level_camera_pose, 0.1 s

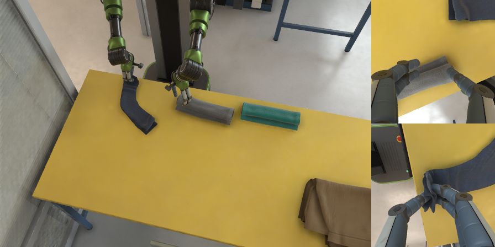R -332 1484 1069, -2 99 -10, -23 -10 -97, 0, tips 0 -10 145, 12 4 146, -12 5 147. L -71 1395 884, -5 98 -20, -63 13 77, 49, tips 0 33 145, 12 -33 146, -12 -33 146. Base. Camera 2328, -3 88 47, 100 3 0
R417871517498599490477490403000t500500500i500500500m500500500 L482849471495598480437513577049t500500500i500500500m500500500 B500500500

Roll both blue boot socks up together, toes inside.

R417872515500600502477502403000t500516492i500488494m500487494
